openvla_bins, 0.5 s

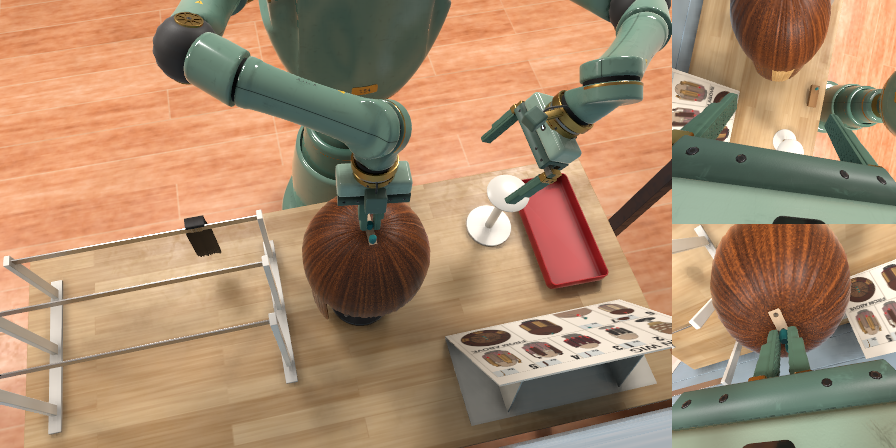R 57 -4 900, 0 60 80, 100 -6 4, 11. L 274 -95 892, -49 47 74, -20 -88 42, 110. Base. Camera 1205, 0 -43 -90

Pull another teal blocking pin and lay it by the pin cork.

144 73 119 128 123 119 0 128 128 128 128 128 128 255 128 128 128
